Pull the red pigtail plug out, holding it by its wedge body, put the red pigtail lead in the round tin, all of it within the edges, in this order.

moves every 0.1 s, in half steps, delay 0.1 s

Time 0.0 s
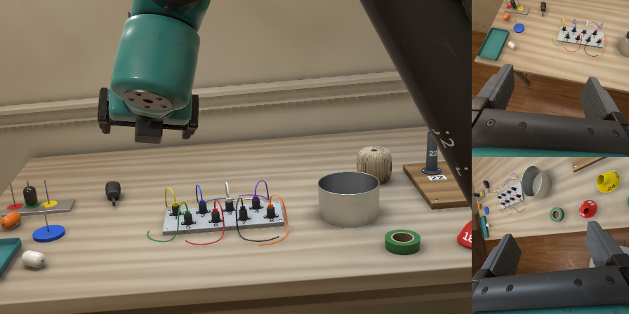C520 R601572494458570557587550502094 L464561459478554581597519513094

hold
L501504508498502499500
L504512521498504496492
L510526543496508492500
L512538563493510489493
L514548579490512487500
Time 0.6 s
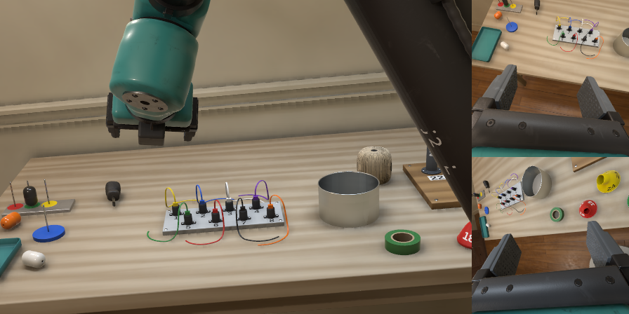C520 R601572494458570557587550502094 L465565466484557581598515508082

L516550586488514486493
L518552588489512489500
L518552590489510489493
L517552589487510490500
L514552587487508490494
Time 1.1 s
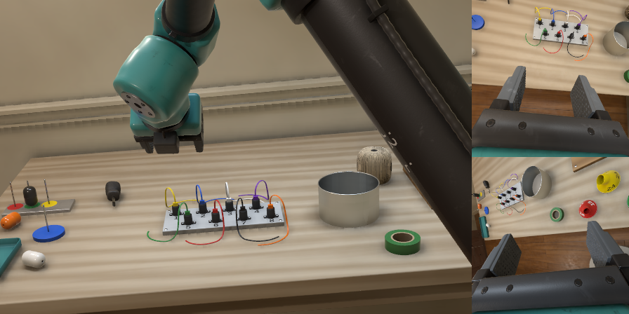C520 R601572494458571557587550502094 L470579489500566575600504496065

L515550585486506492500
L515552588487504495493
L515554588485502496500
L514552587487502497493
L512552588488500499500
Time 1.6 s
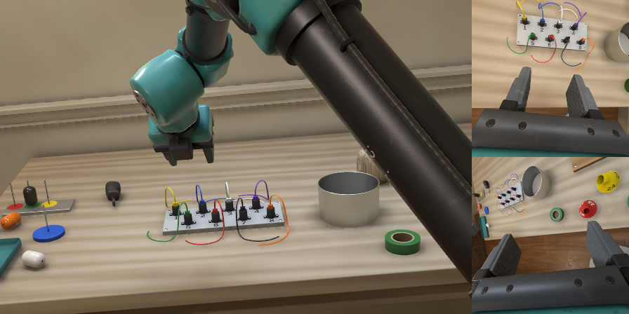C520 R601572494458570557587550502094 L474593513509576565600496491047

L514552587489498501493
L514550587489496501500
L511550587489494504495
L510550584491492505500
L511546580494490505500
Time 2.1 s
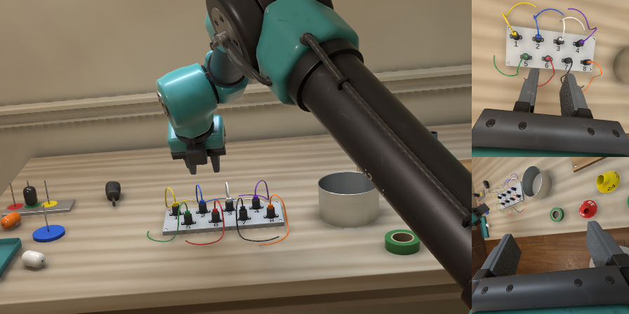C520 R601572494458571557587550502094 L477607537506583556600497495032

L506538563496492505500
L506524545498494506500
L503512525
L501504508502498501497
hold
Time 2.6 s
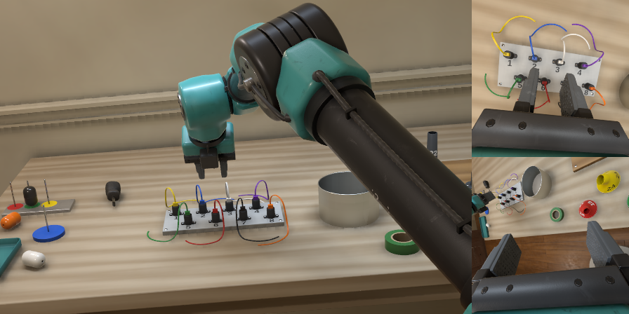C520 R601572494458571557587550502094 L479614549500585553600500500032

hold
hold
hold
L498514499
L500530497
L500552497
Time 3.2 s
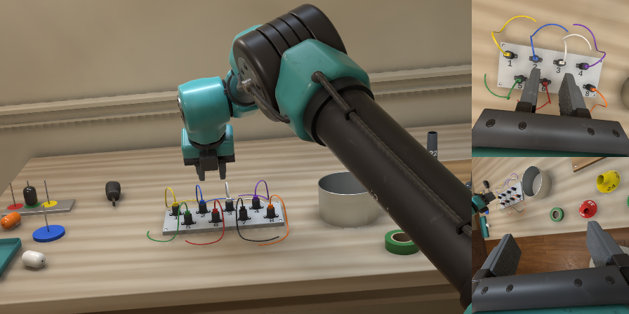C520 R601572494458571557587550502094 L478616549500584554600500501029

L501562496
L500556497
L498540499500500500493
L498532499
L500522500
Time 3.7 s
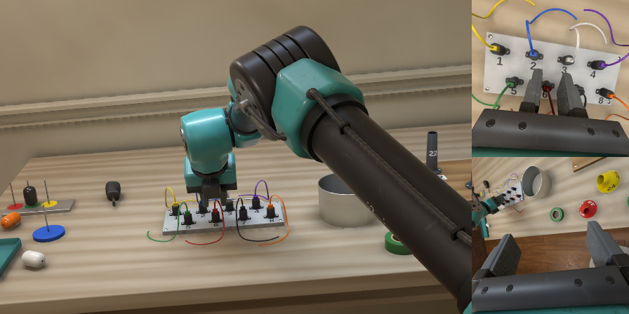C520 R601572494458571557587550502094 L478630548500585553600500501022

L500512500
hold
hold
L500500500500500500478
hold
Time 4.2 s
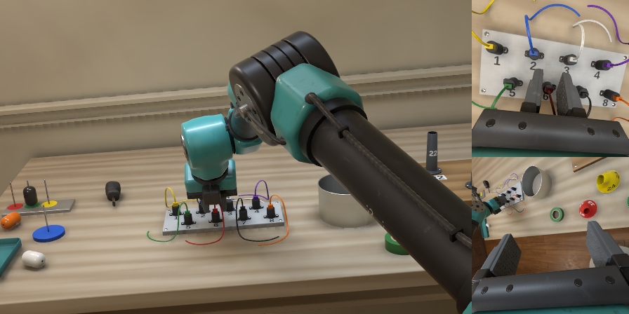C520 R601572494458571557587550502094 L478632548500585553600500501022

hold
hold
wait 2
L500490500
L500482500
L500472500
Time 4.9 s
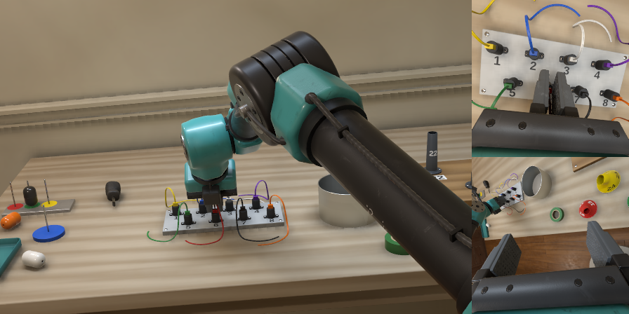C520 R601572494458571557587550502094 L478632548500585553600500501009

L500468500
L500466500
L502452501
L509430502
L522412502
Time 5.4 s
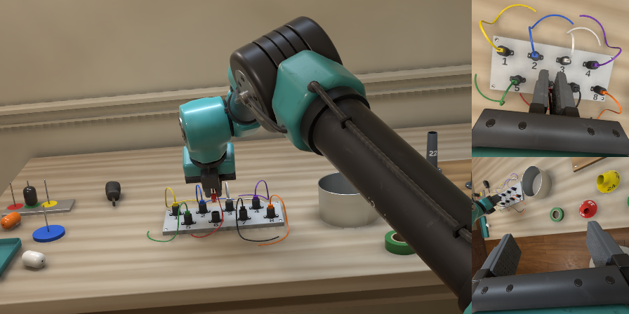C520 R601572494458571557587550502094 L478622549500584554600500501009

L550416504499508502500
L576430506497516500500
L594444510498518499500
L599456509498516499500
L607464510499518502500
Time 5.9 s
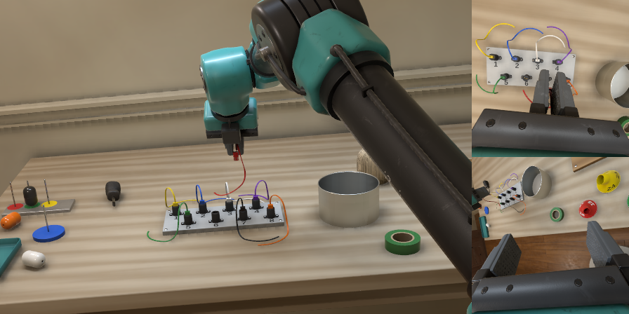C520 R601572494458571557587550502094 L494602550504585553600500492009

L607474510499518502500
L609484509498518499500
L609490509498520499500
L609494509498520499500
L609498509498518499500
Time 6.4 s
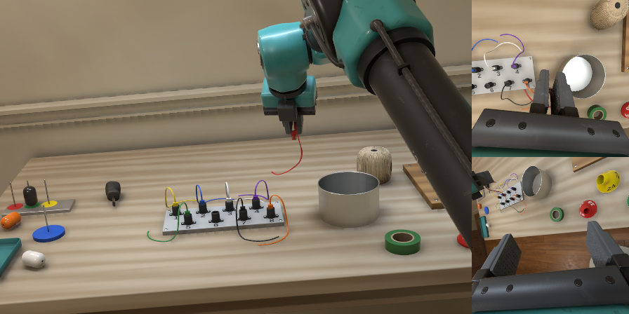C520 R601572494458571557587550502094 L523596552513586550597500475009

L604500510500518500500
L597500509500516500500
L572500505498512499500
L546502503500508500500
L520500503500504500500
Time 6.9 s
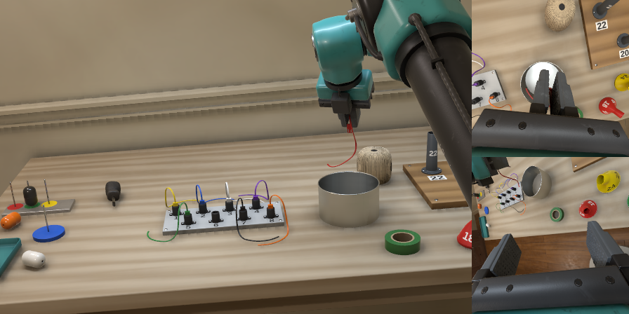C520 R601572494458571557587550502094 L550595555520586547592500460009

hold
hold
hold
L498516499
L498532499
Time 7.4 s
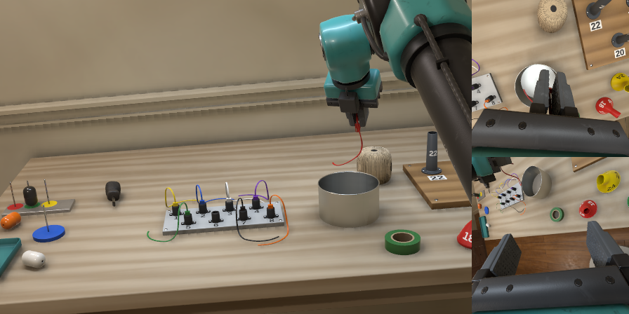C520 R601572494458571557587550502094 L552595555521586546591500459009

L498550499496500502500
L497562498492500504500
L497570498489500504500
L495566496488500506500
L494564495487500507500
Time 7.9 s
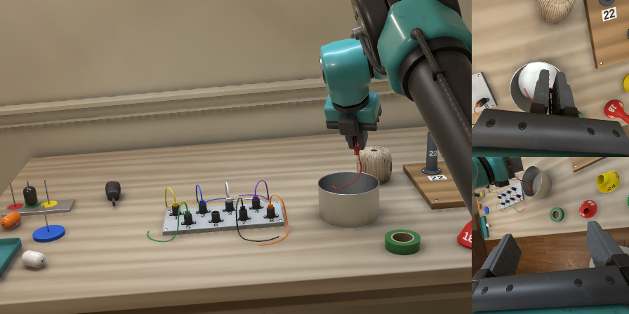C520 R601572494458570557587550502094 L552609555519589542591500459009

L494562495487500507500
L494554495487500507500
L494544495488500506500
L495538494489500504500
L495538494491500505500
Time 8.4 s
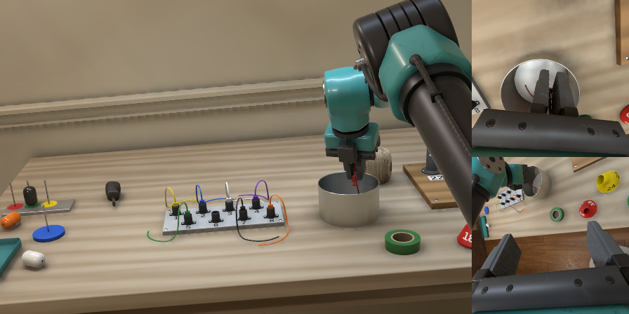C520 R601572494458570557587550502094 L550624553514594531591500459009

L495540494488500506500
L495538494488500506500
L495534494491500505500
L494526495492500504500
L497516498
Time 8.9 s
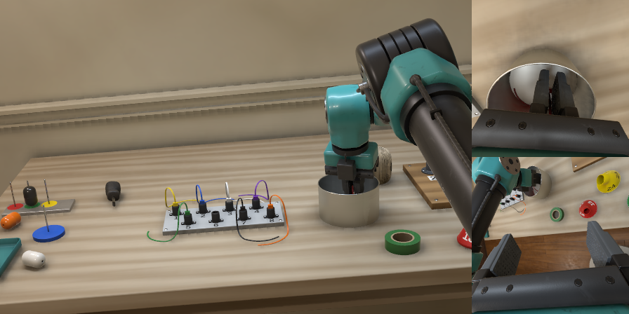C520 R601572494458571557587550502094 L549634552509597521591500458009

hold
hold
hold
L500500500500500500517
hold
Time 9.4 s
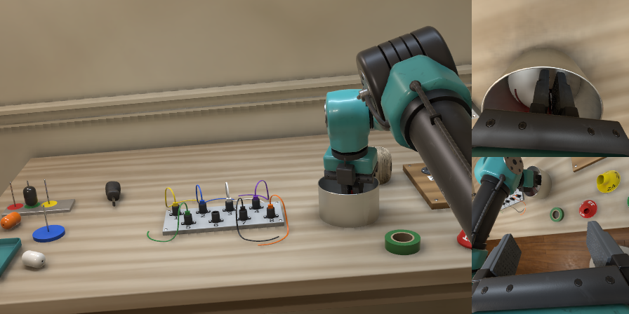C520 R601572494458571557587550502094 L548636551509598519591500458009

hold
hold
L500492500
L500478497
L498460496
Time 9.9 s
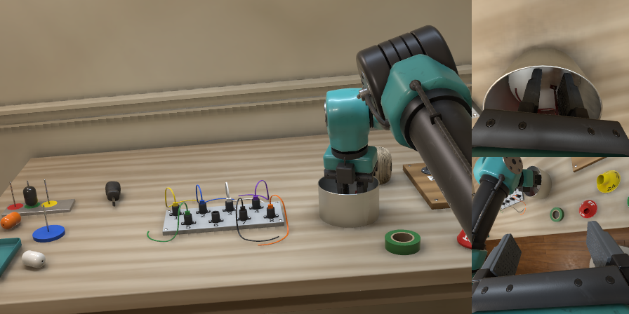C520 R601572494458571557587550502094 L548635551508598519591500458026

L498446496
L498440493501500498503
L494438488504500498500
L489438481512500494512
L487432475521500489500
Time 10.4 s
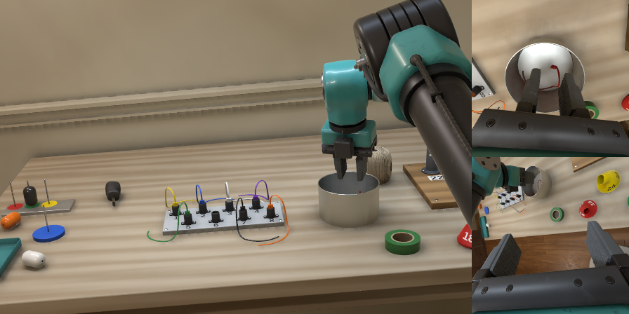C520 R601572494458571557587550502094 L547620549510597522591500458033

L486426469527500488509
L486426466527500488500
L488442473521500489503
L490460480516500492500
L496478489509500495500
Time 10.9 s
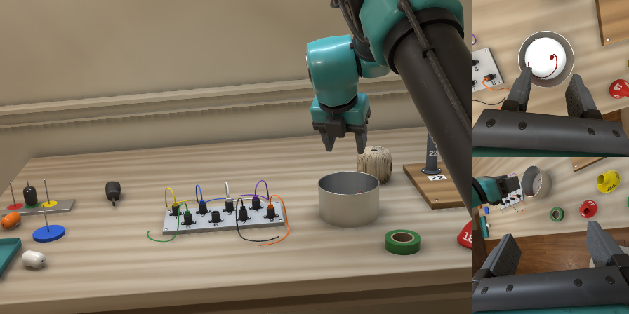C520 R601572494458571557587550502094 L544603541519588543591500459050

L498490496
hold
hold
hold
hold
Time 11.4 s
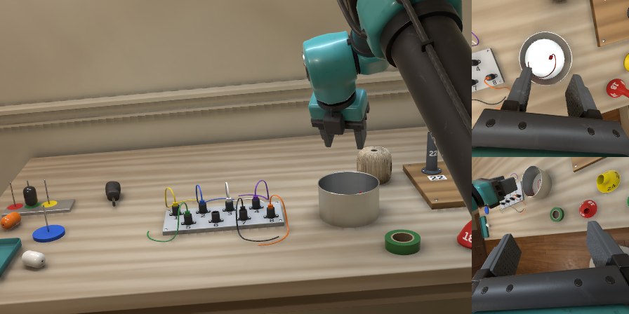C520 R601572494458571557587550502094 L543601540521587545591500459050

hold
hold
hold
hold
hold
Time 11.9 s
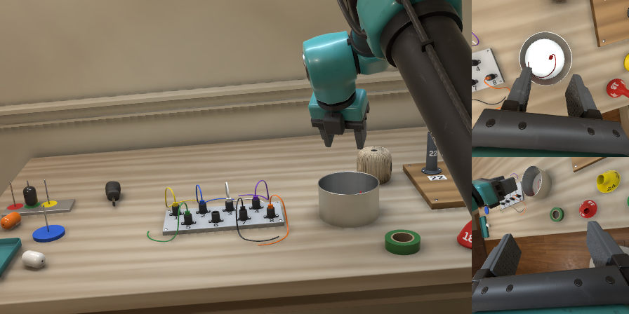C520 R601572494458571557587550502094 L543601540521587545591500459050

done
